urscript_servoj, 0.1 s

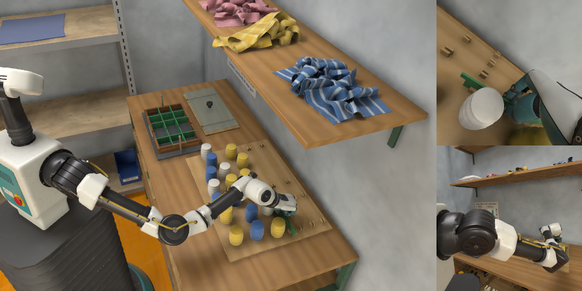R joints 24 56 68 35 -57 23, 485 -696 34, 7 -6 -100, 78 -61 9, 0, tips 15 38 124, 23 51 126, 5 51 123, -10 40 60, -20 39 54. Torso joints 319. Base. Camera -374 -944 1116, 64 40 -65, 53 -85 0
servoj([0.4179, 0.9724, 1.1814, 0.6185, -1.0032, 0.4043])
rq_move(255)
set_thumb([0.015, 0.038, 0.124])
set_index([0.023, 0.051, 0.126])
set_middle([0.005, 0.051, 0.123])
set_ring([-0.010, 0.040, 0.060])
set_little([-0.020, 0.039, 0.054])
set_torso([0.319])
set_base([0.000, 0.000, 0.0000])

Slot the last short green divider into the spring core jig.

servoj([0.4164, 0.9798, 1.1896, 0.6237, -1.0100, 0.4078])
set_thumb([0.021, 0.075, 0.103])
set_index([0.018, 0.031, 0.116])
set_middle([0.005, 0.037, 0.115])
set_ring([-0.010, 0.040, 0.059])
set_little([-0.020, 0.038, 0.054])
set_base([0.000, 0.000, -0.0007])
